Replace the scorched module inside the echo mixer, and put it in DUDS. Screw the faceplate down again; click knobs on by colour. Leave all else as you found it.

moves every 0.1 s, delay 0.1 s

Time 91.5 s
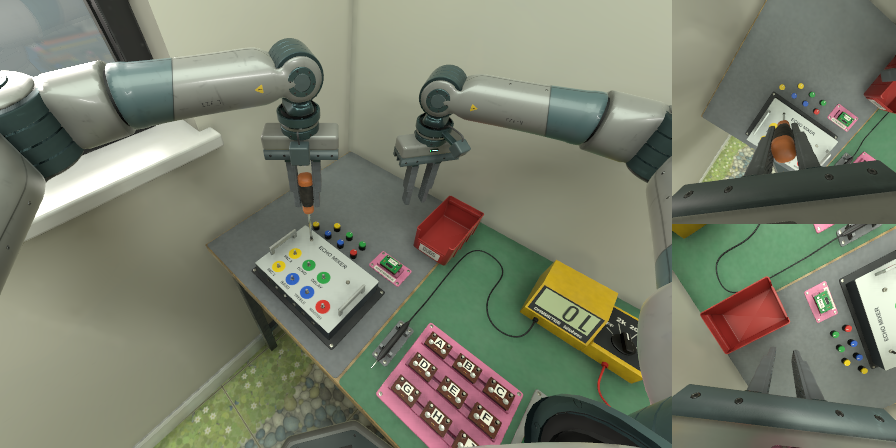C549 R548628378500600501402500480030e619558332 L485612360500600500598500521029e410545321 E488549

L500504499500425500500
L500503499500428500500
L500499499500446499500
L499494499500471499500
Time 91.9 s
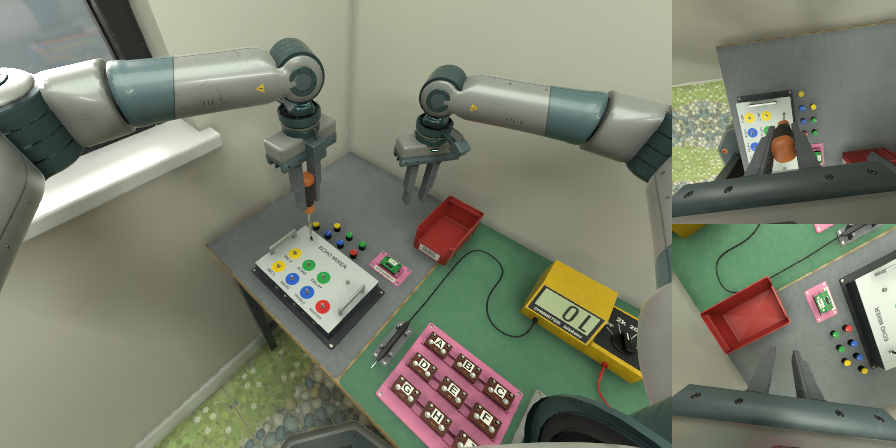C549 R548628378500600501402500480030e619558332 L485612360500600500552500586029e410544321 E488549

L499493499500507500500
L499493498500539500500
L499496497501560500500
L499498497500570500500
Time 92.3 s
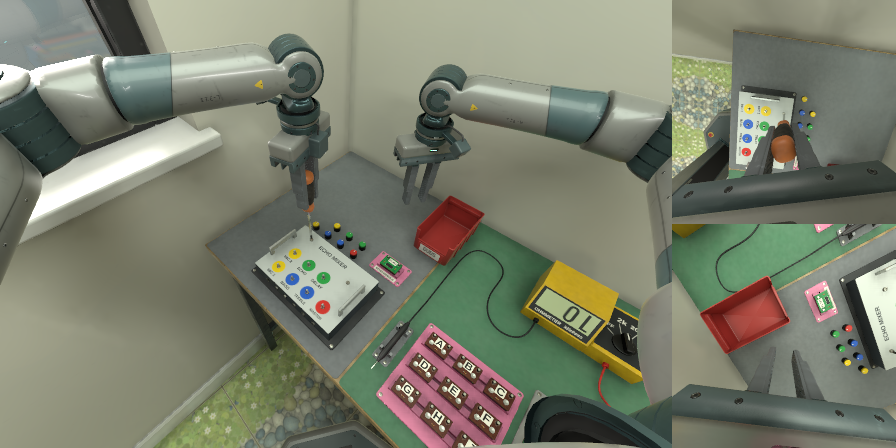C549 R548628378500600501402500480030e619558331 L485611359500600500559500580029e410543320 E488549

L499499498500573500500
L499499499500574500500
L499499499500574500500
L499499499500574500500
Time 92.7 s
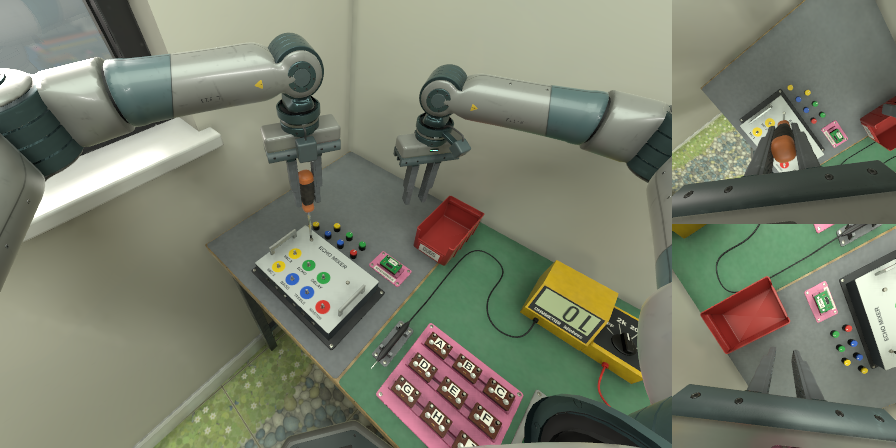C549 R548628378500600501402500480030e619558331 L485611359500600500599500512029e410545320 E488549

L498498499500574500500e500500500
L498498499500574499500
L498498499500574499500
L499499499500574499500
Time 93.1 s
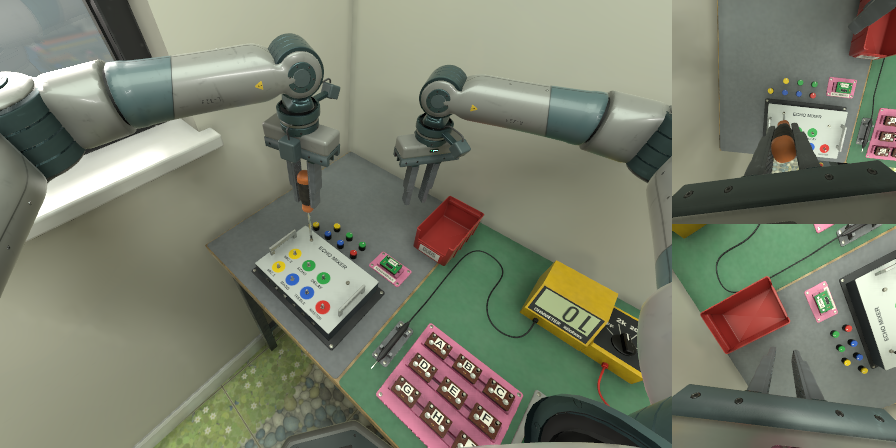C549 R548629378500600501402500480030e619558331 L485611359500600500576500435029e409545320 E488549

L499499499501574500500
L499499499501574500500
L499499499500575500500
L499499499500575500500
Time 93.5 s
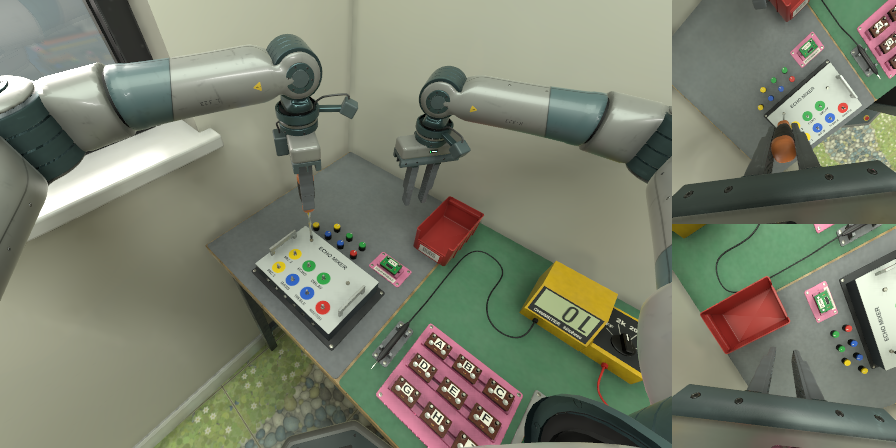C549 R548629378500600501402500480030e619558331 L485611359500600500503500400029e409546320 E488549

L499499499500575500500
L500499499500574500500
L500499499500574500500
L500499499500574500500
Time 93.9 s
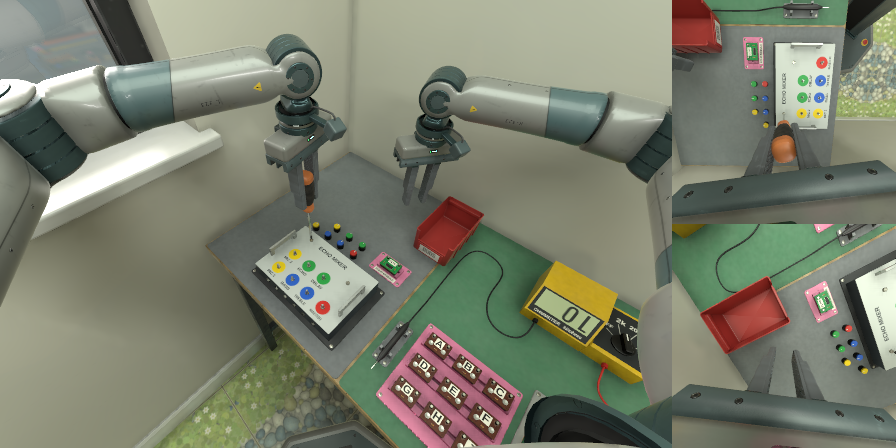C549 R548629378500600501402500480030e619558331 L485611360500600500428500431029e409547321 E488549

L500499499500574500500
L500499499501575500500
L500499499501573500500
L500499499501556500500
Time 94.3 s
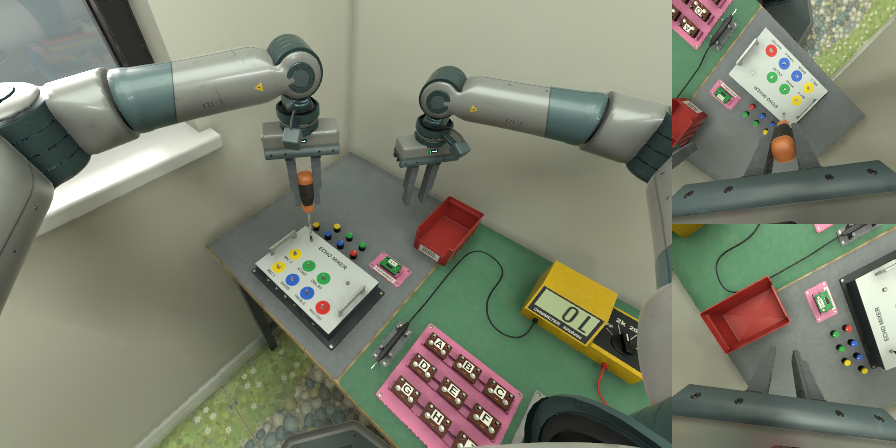C549 R548629378500600501402500480030e619558331 L485611360500600500400500507029e409548321 E488549

L499499499500533500500
hold
hold
hold
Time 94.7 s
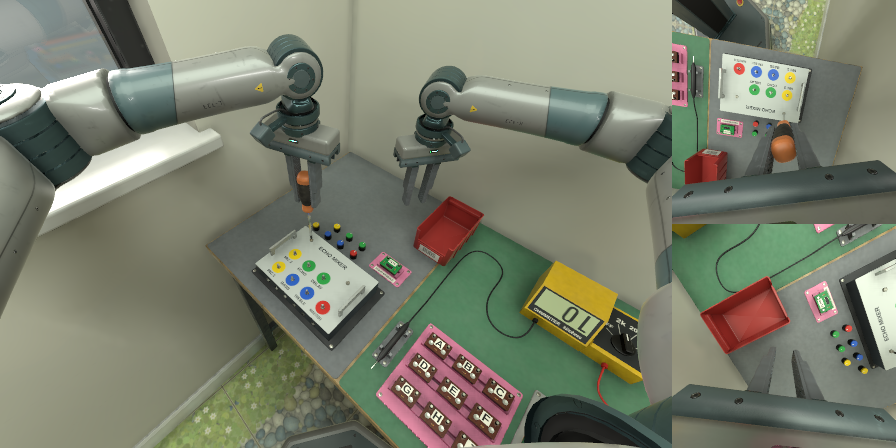C549 R548629378500600501402500480030e619558331 L485611360500600500410500544029e410548321 E488549

hold
L499504499
L499508499501497500500
L499508499501478500500
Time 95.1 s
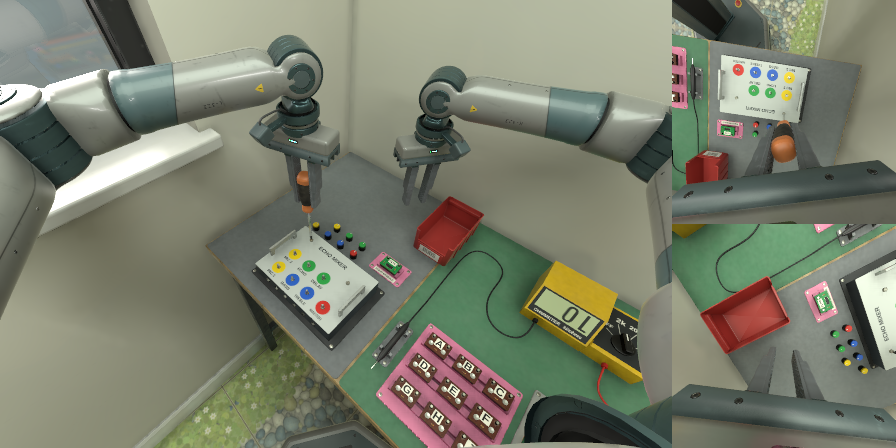C549 R548629378500600501402500480030e619558331 L485613360500600500410500544029e410549321 E488549

L499504499500455500500
L499503499500437500500
L499503499500429500500
L499503499500426500500e500501500
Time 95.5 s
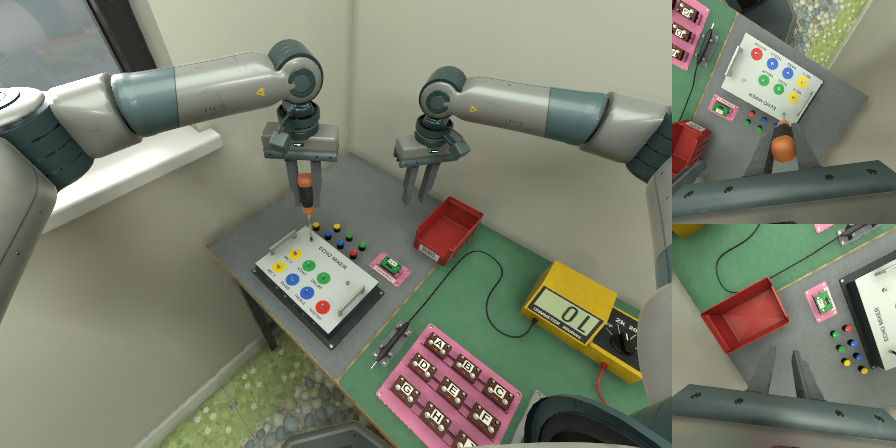C549 R548629378500600501402500480030e619558332 L485613360500600500401500488029e410549321 E488549

L498503498500425499500
L498503498500425499500
L499503498500425499500
L499503498500425500500
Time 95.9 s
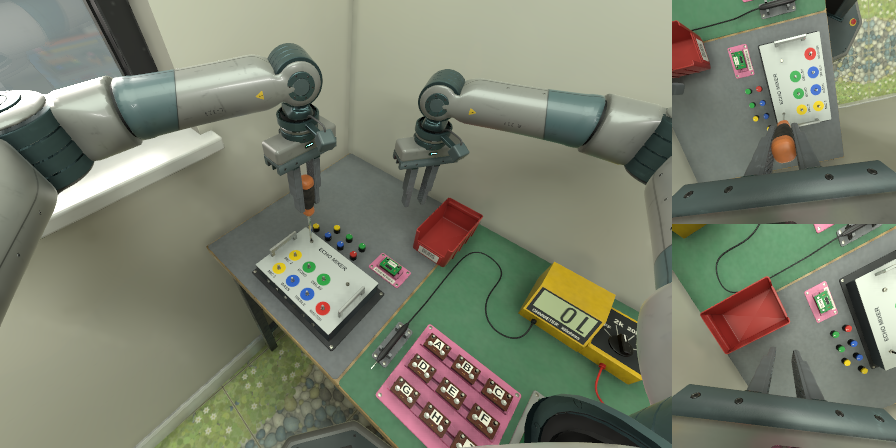C549 R548630378500600501402500480030e619559332 L485614360500600500442500419029e409550321 E488549

L499503498500425500500
Re499501501 L499503498500425500500e500500500
L499503498500425500500
L500503498500425500500
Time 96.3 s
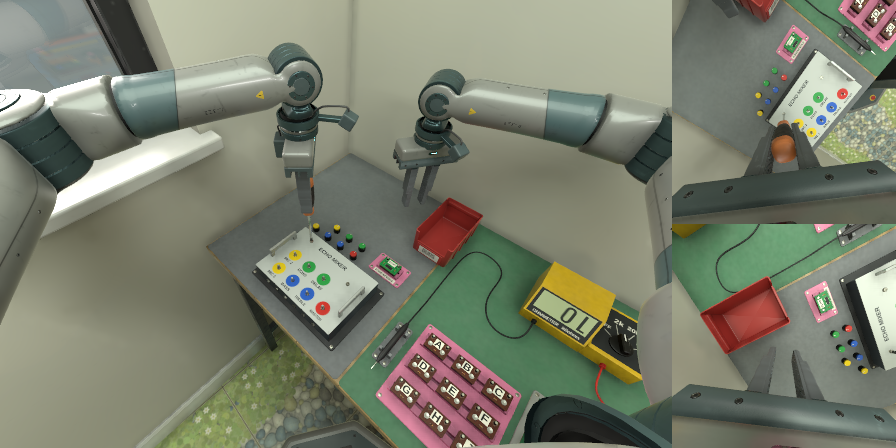C549 R548629378500600501402500480030e619558332 L485613360500600500521500402029e409549321 E488549

L500503498500425500500
L500503498500425500500
L500503498501425500500
L500503498501425500500
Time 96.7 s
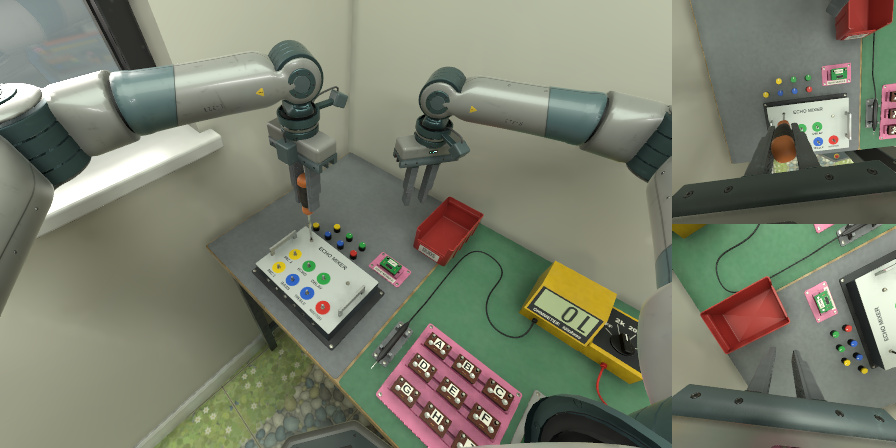C549 R548629378500600501402500480030e619558332 L485613360500600500587500450029e409548321 E488549

L500503499500425500500
L500503499500425499500
L500503499500425499500
L500503499500425500500
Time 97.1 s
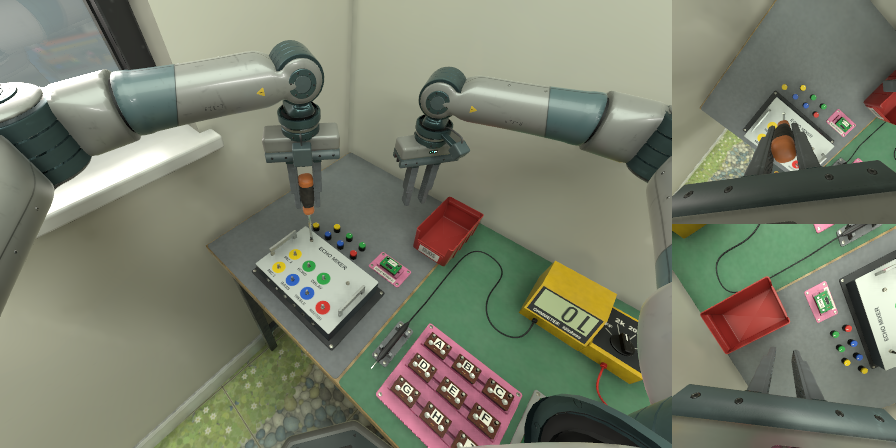C549 R548629378500600501402500480030e619558332 L485613360500600500595500530029e410548321 E488549

L500503499500425500500
L500502499500427500500
L499498499500445500500
L499493499500470500500
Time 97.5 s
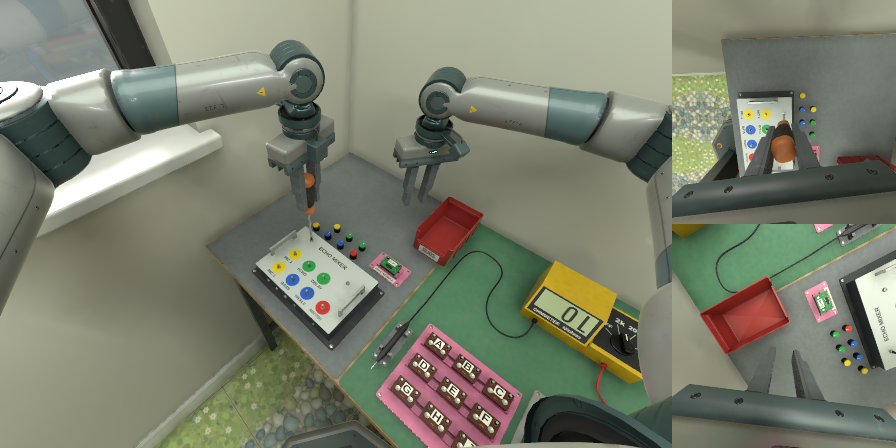C549 R548629378500600501402500480030e619558332 L485613360500600500546500589029e410548321 E488549

L499492499500507500500
L499493498501539500500
L499496497501561500500
L499498497500570500500
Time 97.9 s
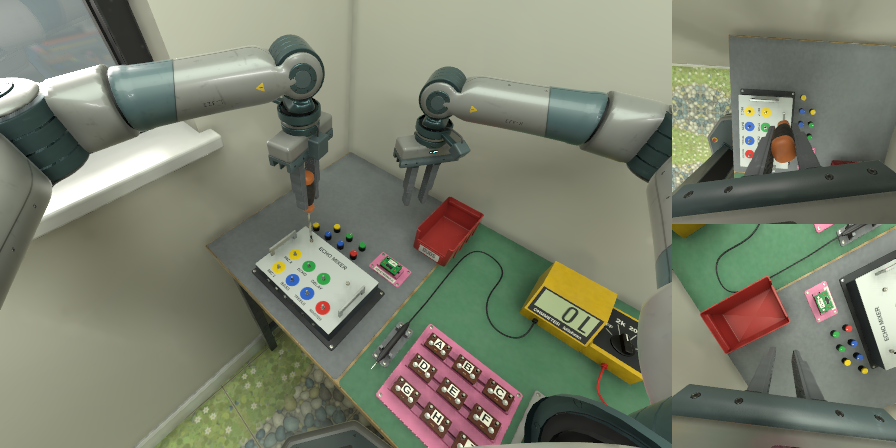C549 R548629378500600501402500480030e619558331 L485611359500600500567500574029e410547321 E488549

L499499498500573500500
L499499499500573500500
L499499499500574500500
L498498499500574500500
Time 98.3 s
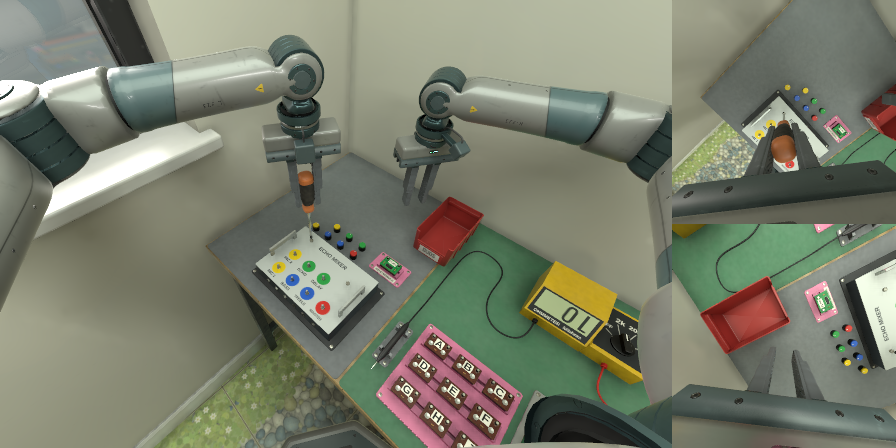C549 R548629378500600501402500480030e619558331 L485611359500600500600500502029e409547321 E488549

L498499499500574500500
L498499499500574500500
L498499499500574500500
L498499499500575500500
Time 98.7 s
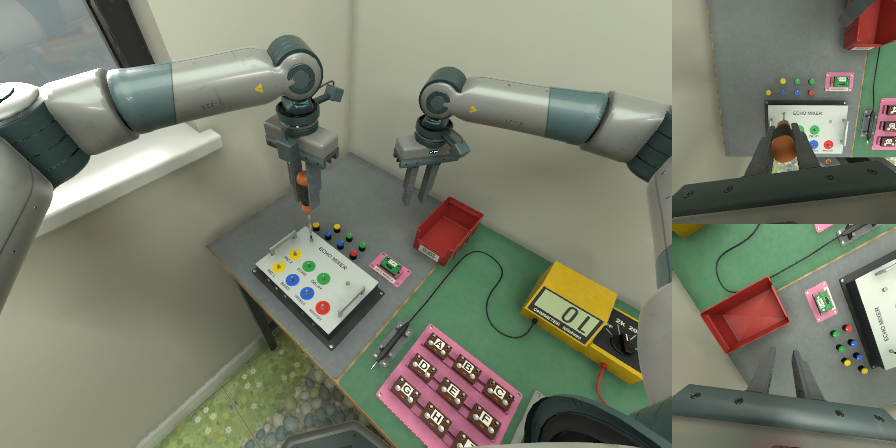C549 R548629378500600501402500480030e619558331 L485611359500600500569500427029e409548321 E488549

L499499499500575500500
L499499499500574500500
L499498500500574500500
L499498500500574500500
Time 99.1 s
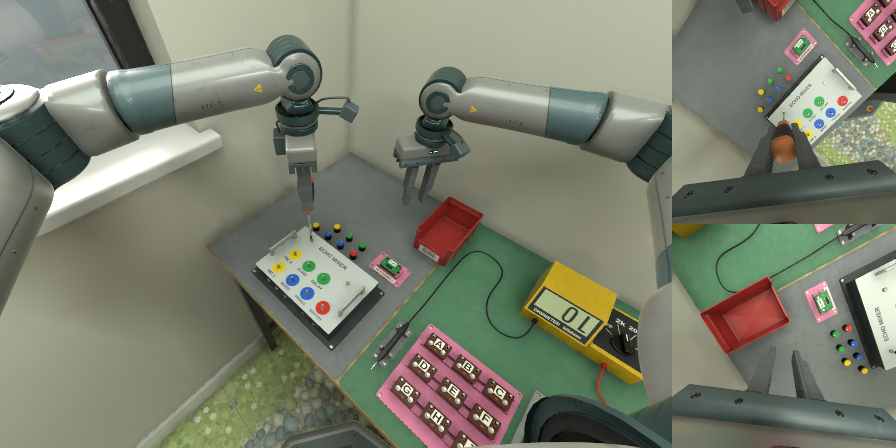C549 R548629378500600501402500480030e619558331 L485611360500600500493500400029e409549321 E488549

L499499500500575500500
L500499499500575500500
L500499499500574500500
L500499499500574500500
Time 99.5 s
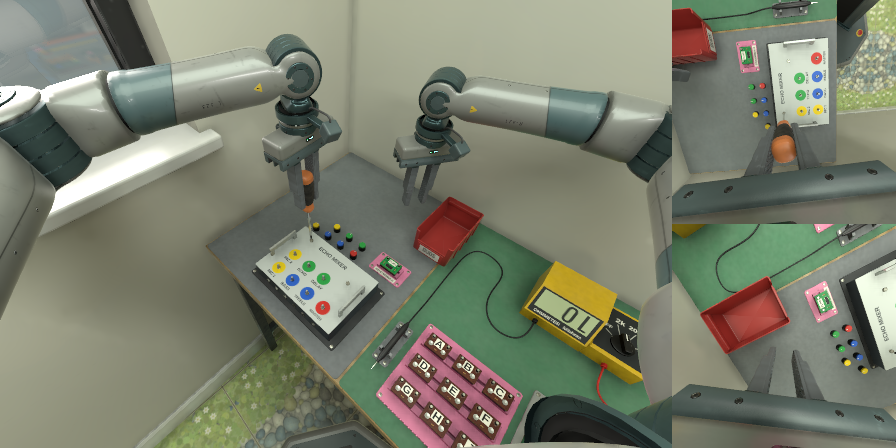C549 R548629378500600501402500480030e619558331 L485611360500600500421500439029e409549321 E488549

L500499499501574500500
L500499499501575500500
L500499498501573500500
L500499498500556500500
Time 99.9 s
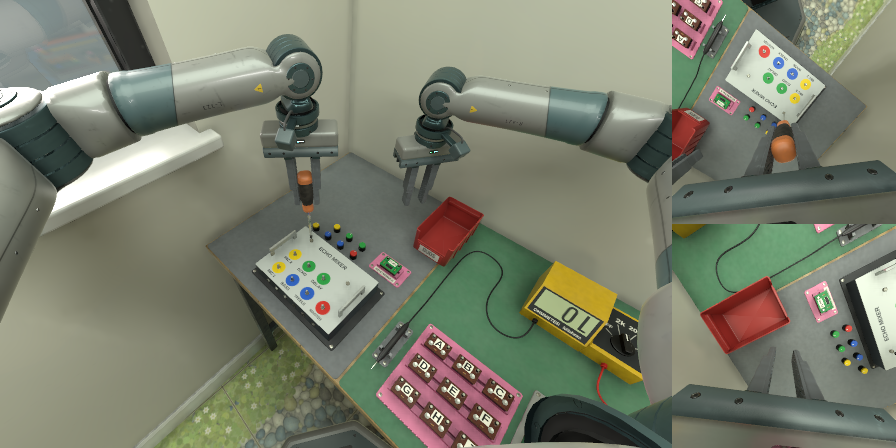C549 R548629378500600501402500480030e619558331 L485611360500600500401500517029e409549321 E488549

L500499498500533500500
hold
hold
L499498499
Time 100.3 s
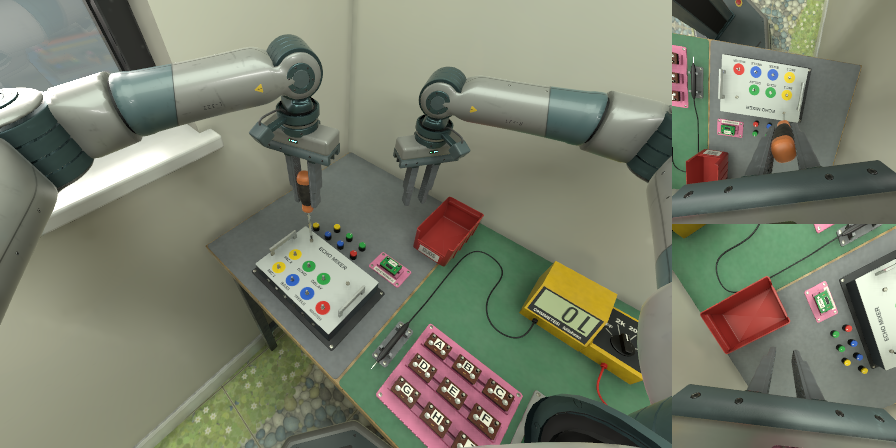C549 R548629378500600501402500480030e619558331 L485611360500600500410500544029e409549321 E488549

hold
hold
L499505499
L499510499500497500500
L499510499500477500500
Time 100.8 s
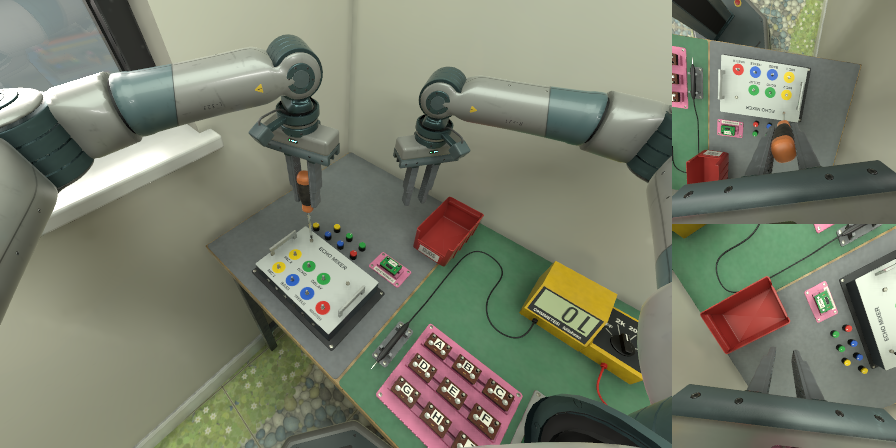C549 R548629378500600501402500480030e619558332 L485613360500600500410500544029e409550321 E488549

L499505499500455500500
L498504499500437500500
L498504499500429500500
L498504499500427500500
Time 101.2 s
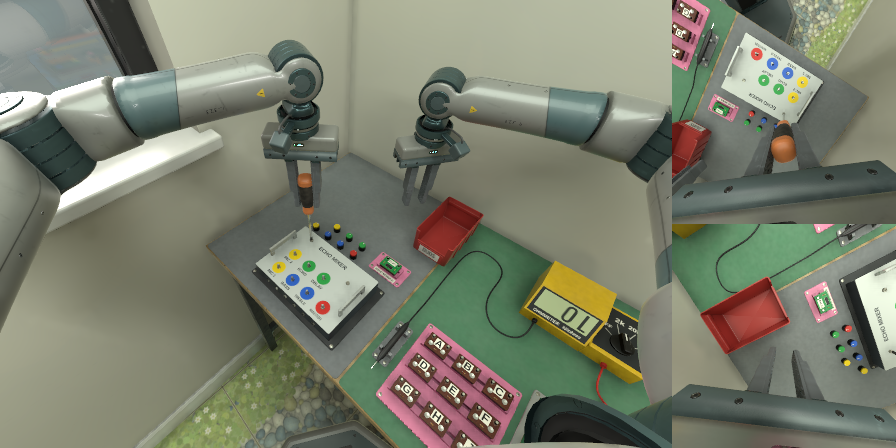C549 R548629378500600501402500480030e619558332 L485613360500600500401500488029e410551321 E488549

L498504498500426500500e500501501
L498503498500425500500
L498503498500425500500
L498503498500425500500
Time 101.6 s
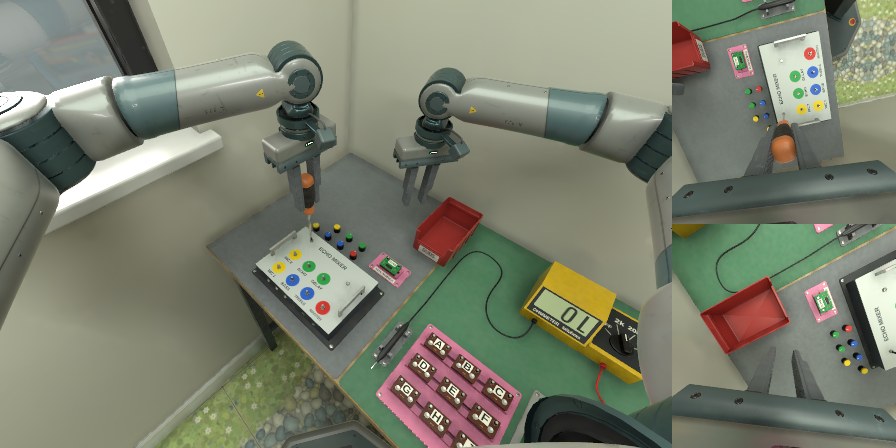C549 R548629378500600501402500480030e619558332 L485614360500600500442500419029e409551321 E488549

L499503498500425500500
L499503498500425500500
L499503497500425500500
L499503497500425500500
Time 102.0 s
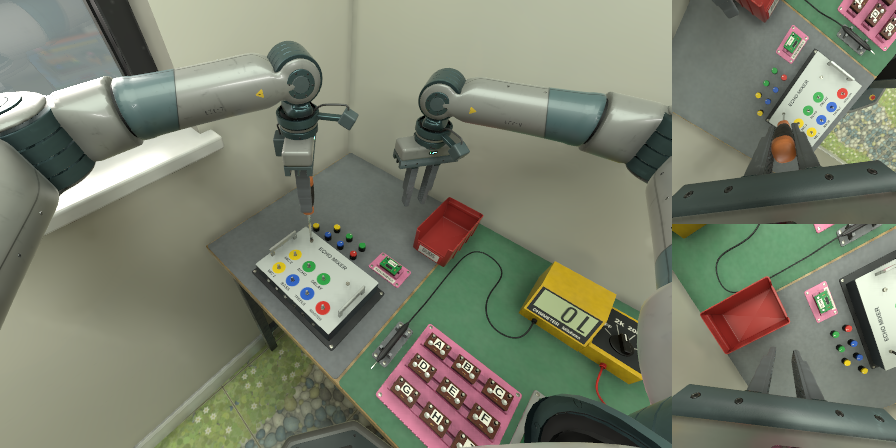C549 R548629378500600501402500480030e619558332 L485614360500600500521500402029e409551321 E488549

L499503498500425500500
L500503498500426500500
L500503498500426500500
L500503498500425500500
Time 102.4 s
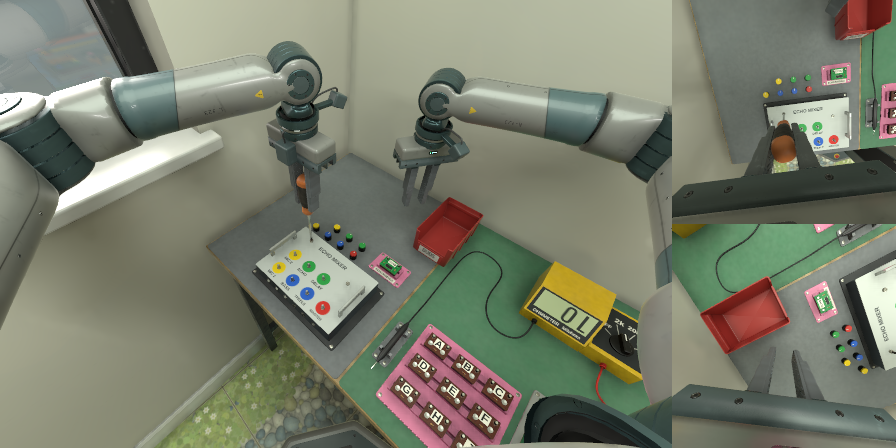C549 R548629378500600501402500480030e619558332 L485614360500600500586500449029e409551321 E488549

L500503498500425500500
L500503499500425500500
L500503499500425500500
L500503499500425500500e502500501
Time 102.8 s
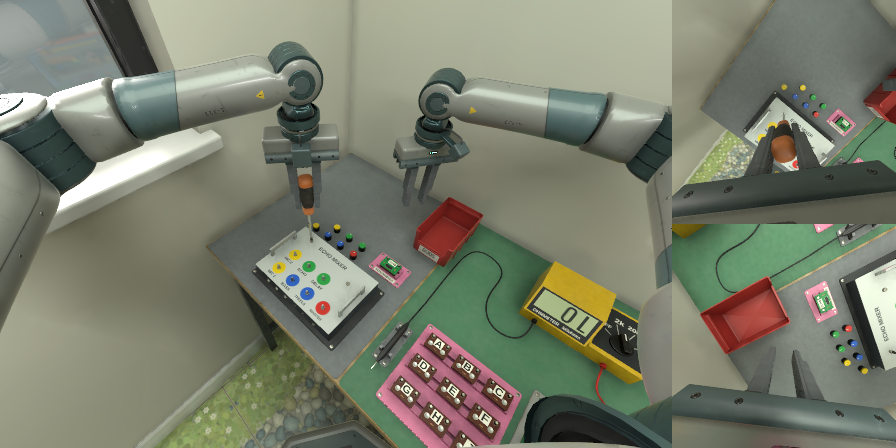C549 R548629378500600501402500480030e619558332 L485614360500600500596500530029e410551321 E488549

L500503499500425500500
L499503499500425500500
L499503499500425500500
L499503500500427500500
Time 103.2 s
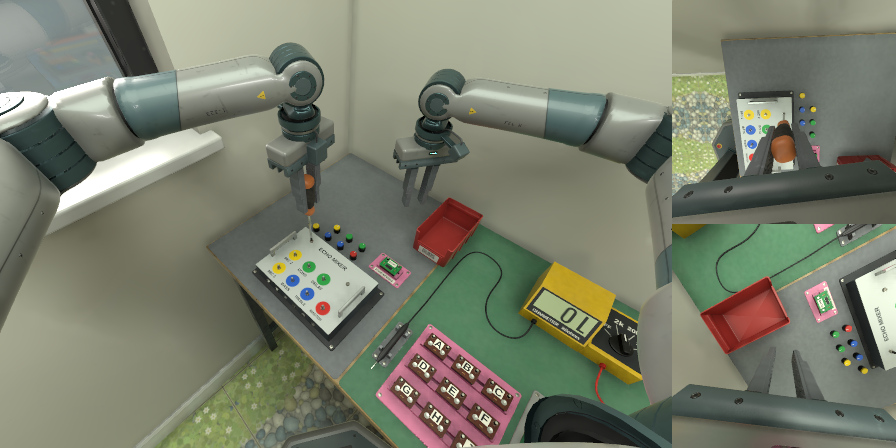C549 R548630378500600501402500480030e619558332 L485614360500600500542500591029e410551321 E488549

L499503500500444500500
L499503499500467500500
hold
hold
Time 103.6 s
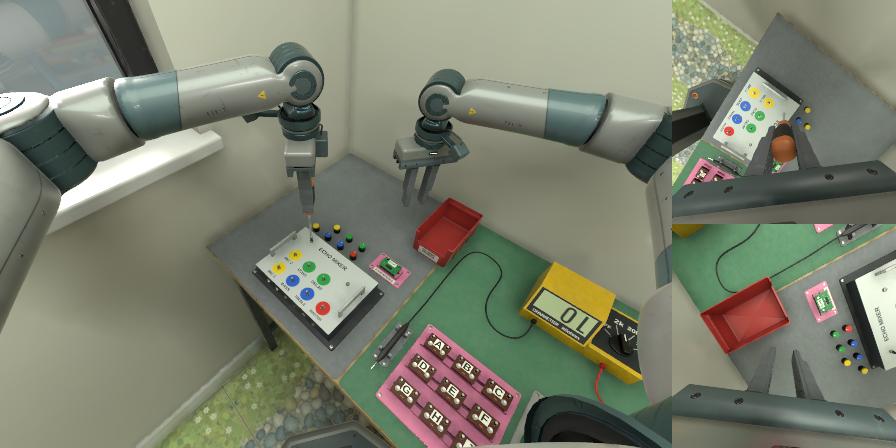C549 R548630378500600501402500480030e619558332 L485614360500600500496500600029e410551321 E488549

L499503499500498500500
hold
hold
L499500498
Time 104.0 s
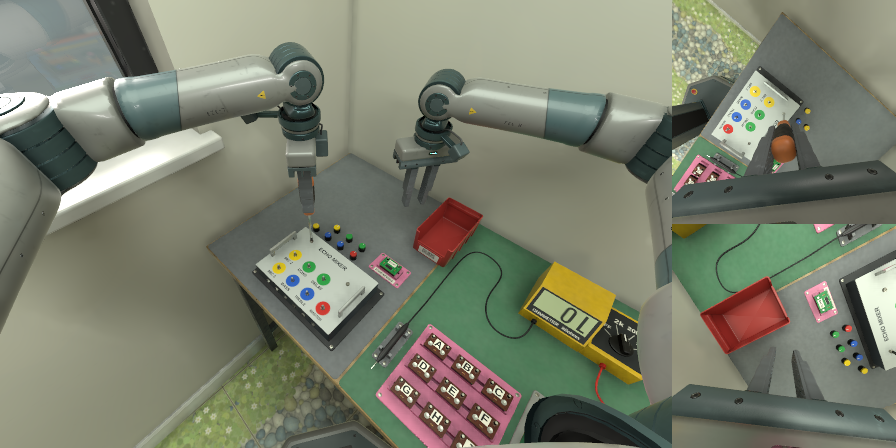C549 R548630378500600501402500480030e619558332 L485614360500600500494500600029e410551321 E488549

L499497498
L499494498
L499491498500501500500
L500491497500508500500
L501493495500518500500
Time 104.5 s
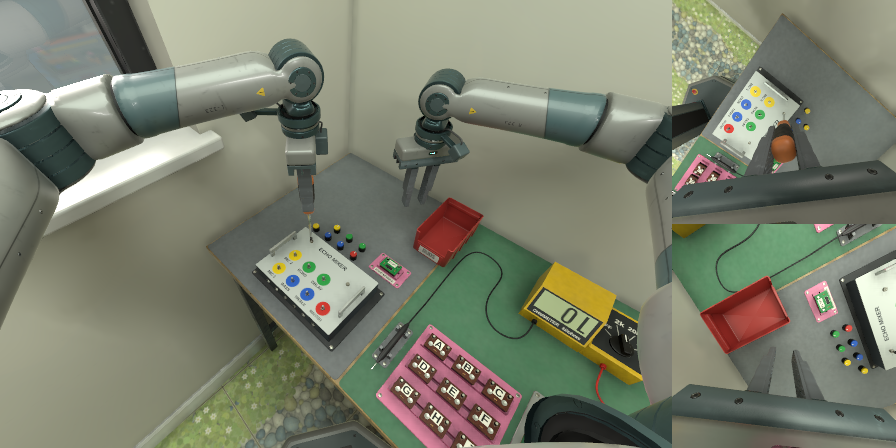C549 R548630378500600501402500480030e619558331 L485612360500600500496500600029e410550321 E488549

L504494493500535500500
L506494491500551500500
L507493489500563500500
L508492487501569500500
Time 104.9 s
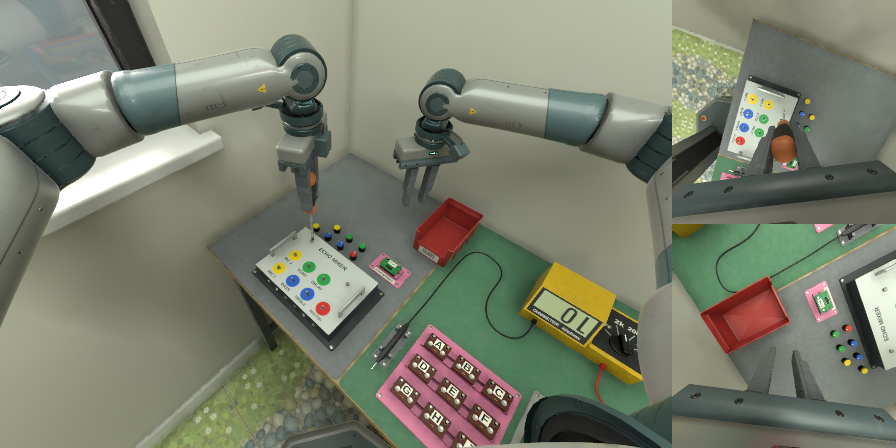C549 R548630378500600501402500480030e619558331 L487611357500600500543501590029e411549321 E488549

L508492487501572500500
L508492486500573500500
L508493487500573500500
L508494486500573500500
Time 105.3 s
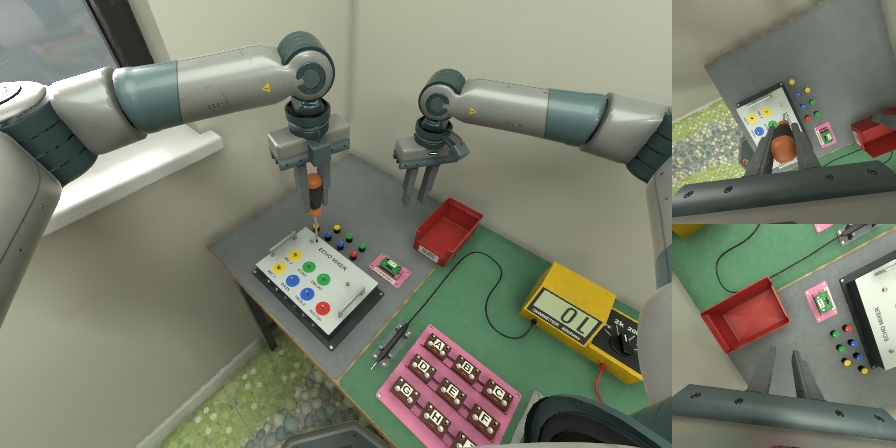C549 R548630378500600501402500480030e619558332 L490608353500600500595500531029e412548321 E488549

L509496486500574500500
L509498485500574500500
L509499485499574500500
L509499485499574500500
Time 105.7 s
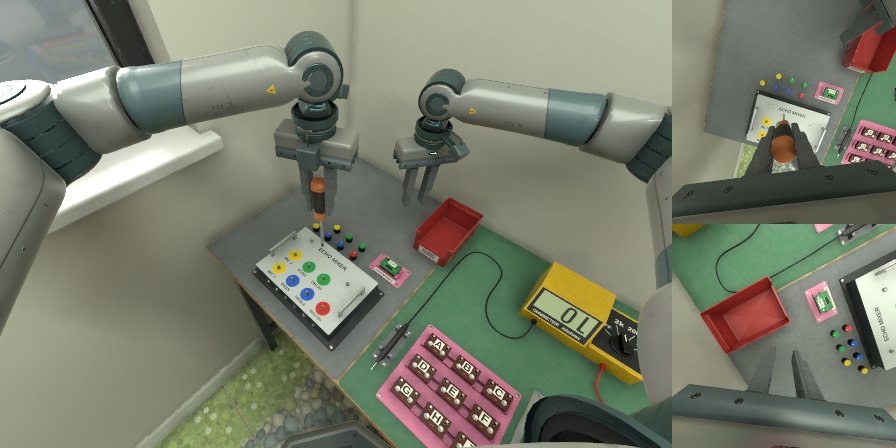C549 R548630378500600501402500480030e619558332 L493608349500600500587501451029e413548322 E488549

L509499486500574500500
L509499485500574499500
L509499485500573499500
L509499485500573500500
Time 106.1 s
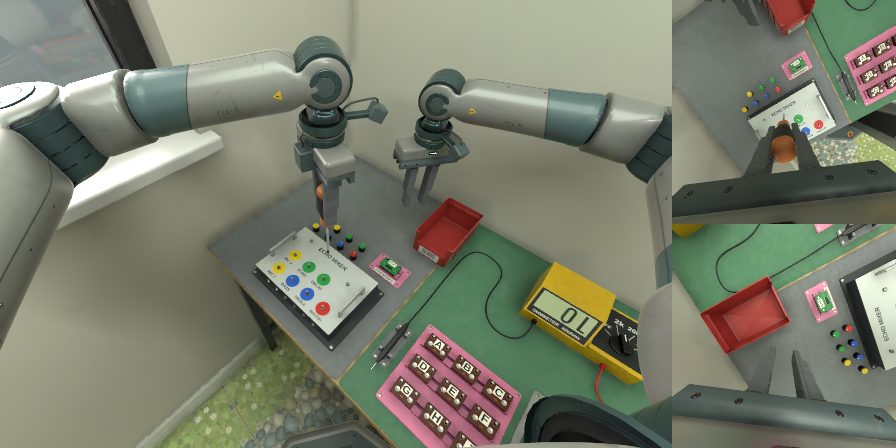C549 R548630378500600501402500480030e619558331 L496608345500600500523500403029e415549322 E488549

L509499485500573500500
L509499486500574500500
L509499486500574500500
L509499485500574500500
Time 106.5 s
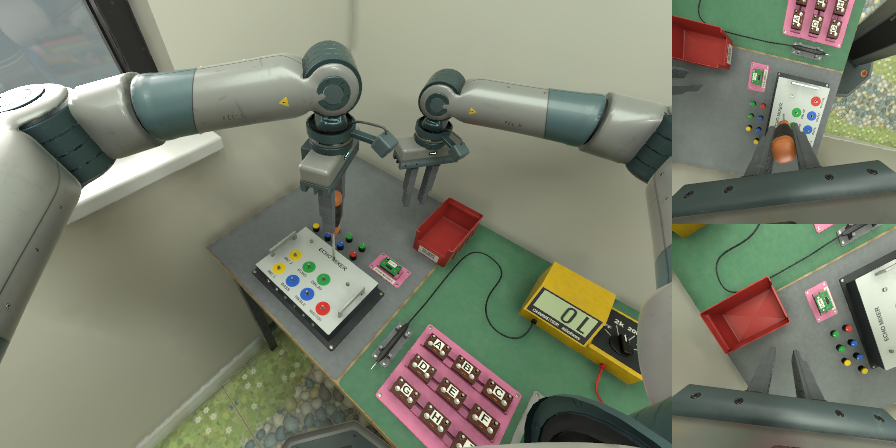C549 R548630378500600501402500480030e619558332 L499608341500600500444500417029e417549323 E488549

L509499485500574500500
L509499485500574500500
L509500486500574500500
L508502486500574500500
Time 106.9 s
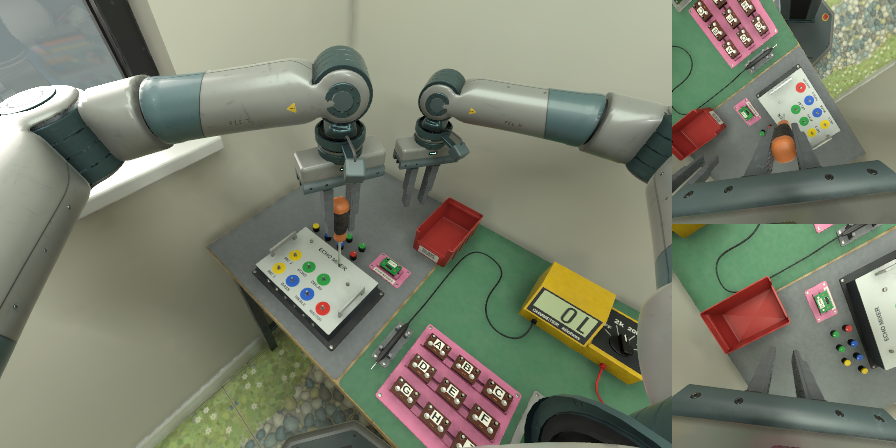C549 R548630378500600501402500480030e619558332 L503608336500600500401500486029e419550323 E488549

L508504487500573500500
L507507488500573500500
L507508489500572500500
L506508489501568500500
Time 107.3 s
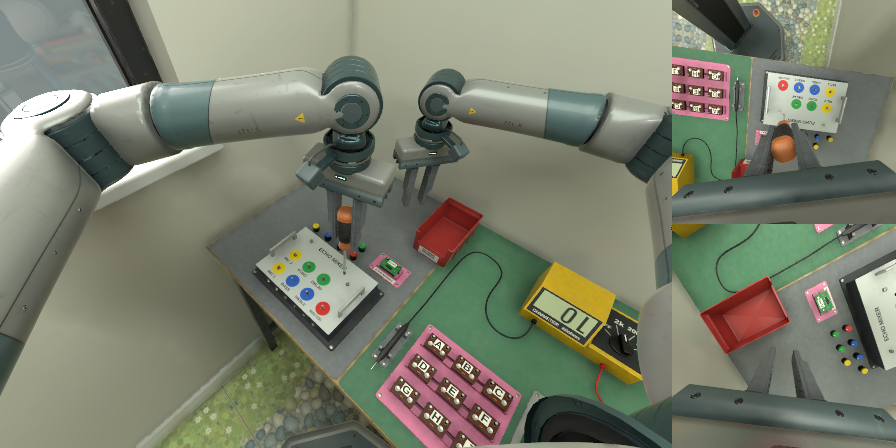C549 R548630378500600501402500480030e619558332 L505610333500600500422500563029e422552324 E488549

L505507491501556500500
L503505493501541500500
L502502495500524500500
L501500497500512500500
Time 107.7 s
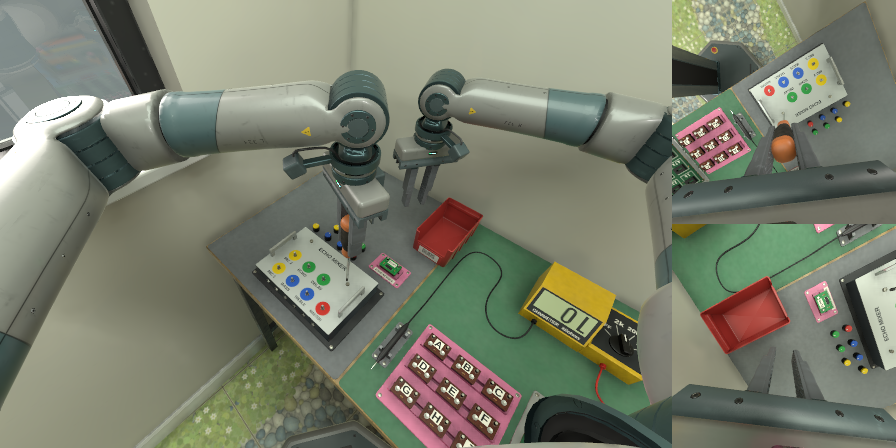C549 R548630378500600501402500480030e619558332 L507612331500600500464500593029e423553324 E488549

L500499498
hold
hold
hold
L499506499
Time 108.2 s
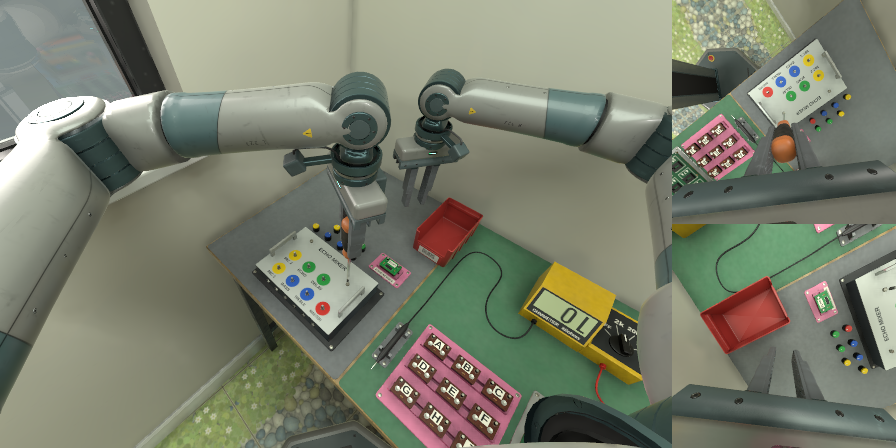C549 R548630378500600501402500480030e619558332 L507612330500600500468500595029e423553324 E488549

L500512499500496499500
L499512499500476499500
L499507499500453499500
L499505499500435500500
